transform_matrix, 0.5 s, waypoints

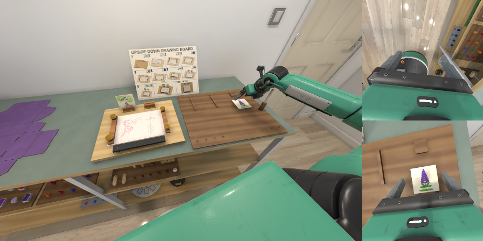R 529 -614 70, 52 -10 -85, -20 -98 0, 101. L 200 602 44, 0 -1 -100, 98 -19 0, 110. Base. Head -23 46. Camera 126 -32 486, 64 -27 -72, -39 -92 0
right matrix: 0.832 -0.199 0.518 0.529 -0.171 -0.980 -0.102 -0.614 0.528 -0.003 -0.849 0.070; gripper: 0.101
left matrix: 0.189 0.982 0.000 0.200 0.982 -0.189 -0.013 0.602 -0.012 0.002 -1.000 0.044; gripper: 0.110
base: 0.000 0.000 0.000
head: -0.404 0.797

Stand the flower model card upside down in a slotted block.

right matrix: 0.832 -0.199 0.518 0.530 -0.171 -0.980 -0.102 -0.613 0.528 -0.003 -0.849 0.028
left matrix: 0.189 0.982 0.000 0.200 0.982 -0.189 -0.012 0.602 -0.012 0.002 -1.000 0.044
